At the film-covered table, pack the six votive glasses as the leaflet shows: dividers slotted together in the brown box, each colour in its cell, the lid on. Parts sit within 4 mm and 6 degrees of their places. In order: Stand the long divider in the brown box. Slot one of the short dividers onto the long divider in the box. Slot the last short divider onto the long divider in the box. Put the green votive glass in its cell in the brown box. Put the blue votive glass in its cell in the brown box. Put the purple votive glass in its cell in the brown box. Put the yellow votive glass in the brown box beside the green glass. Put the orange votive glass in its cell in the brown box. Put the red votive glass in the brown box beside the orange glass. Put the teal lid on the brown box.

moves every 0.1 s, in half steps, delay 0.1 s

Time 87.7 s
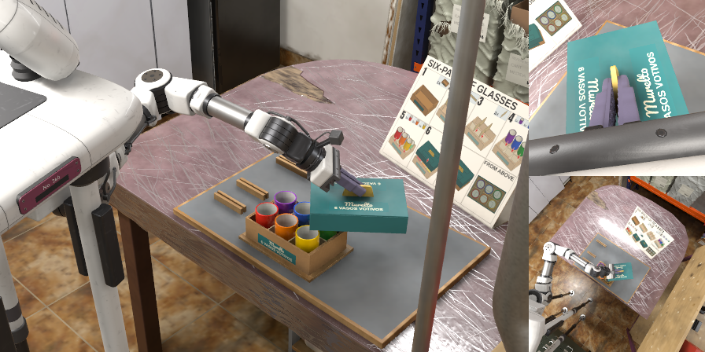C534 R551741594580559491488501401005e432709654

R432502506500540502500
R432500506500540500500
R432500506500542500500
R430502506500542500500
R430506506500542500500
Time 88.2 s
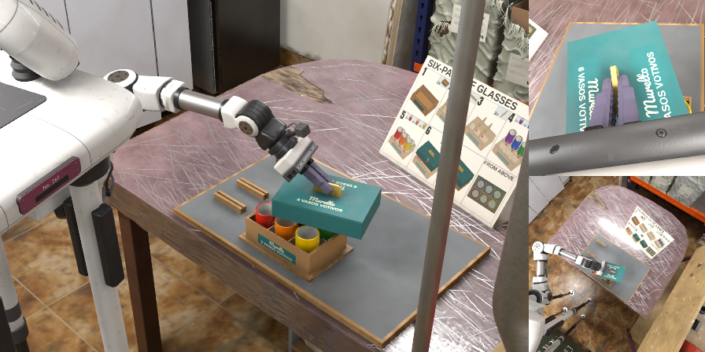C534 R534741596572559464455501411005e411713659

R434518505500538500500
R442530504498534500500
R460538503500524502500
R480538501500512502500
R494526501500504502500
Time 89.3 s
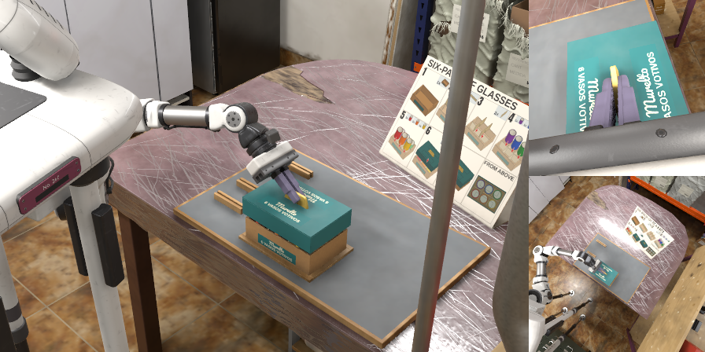C534 R518750598557560444430501429005e400732659

R500522500
R500526500
R500526500
R498528500
R498522500
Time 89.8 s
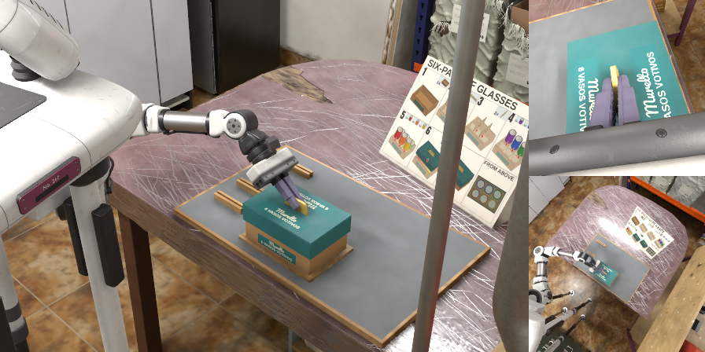C534 R518755598557560444430501429005e399734659

R500512500
hold
hold
R500502498500500500517
hold
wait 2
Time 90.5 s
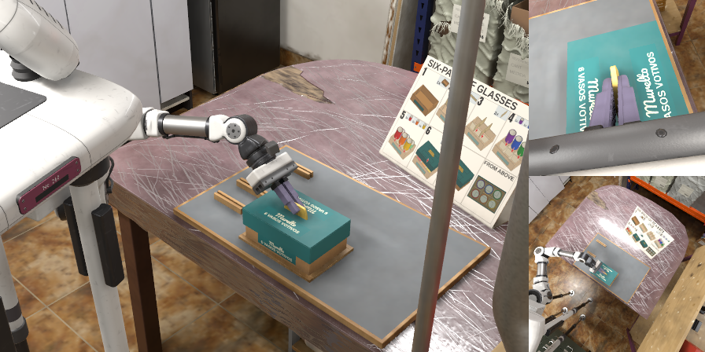C534 R518757598557559444430501429005e399736659

hold
hold
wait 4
R495484507500500500540
R488466512500500500540
R481442522502500500540
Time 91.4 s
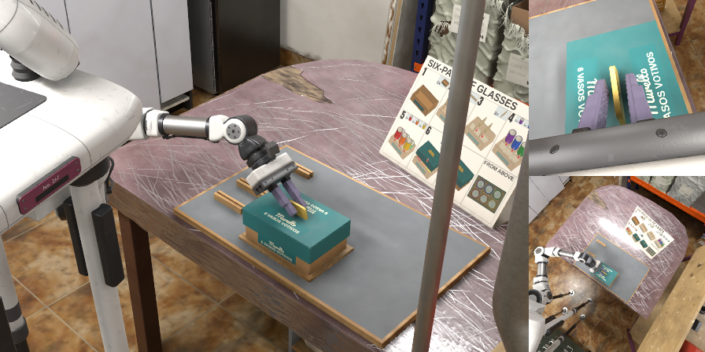C534 R517757598557559444430501429022e398736659

R474428527500500500540
R469418534500500500540
R464416537500500500527
R465422534
R469432530
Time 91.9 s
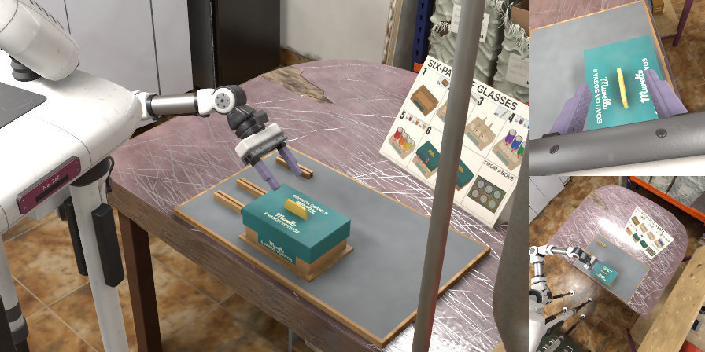C534 R511739605557560444430501429070e392729659

R477450522
R484466515
R493484507
hold
hold
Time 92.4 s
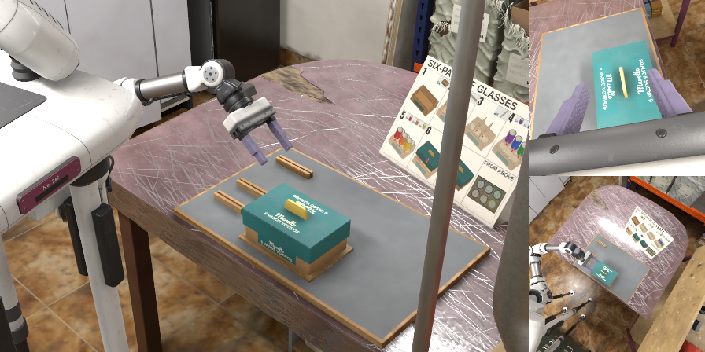C534 R505727610558560444430501429070e388725659

hold
hold
hold
hold
hold
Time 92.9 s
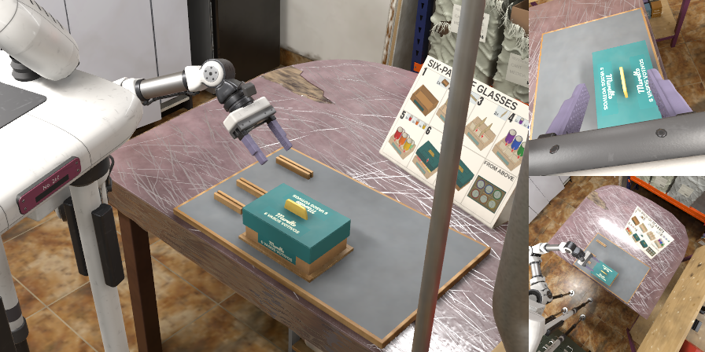C534 R505728610557560444430501429070e388725659

hold
hold
hold
hold
hold
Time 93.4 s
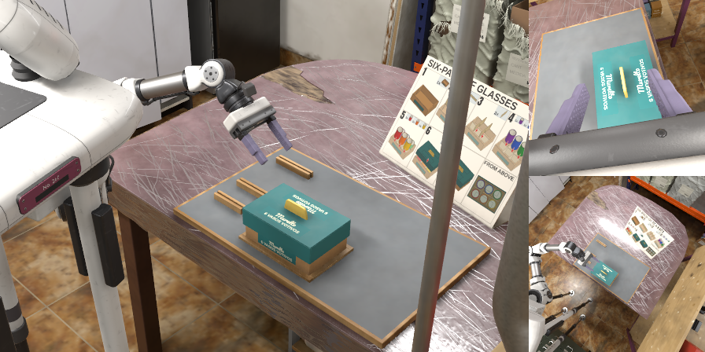C534 R505728610557560444430501429070e388725659

done
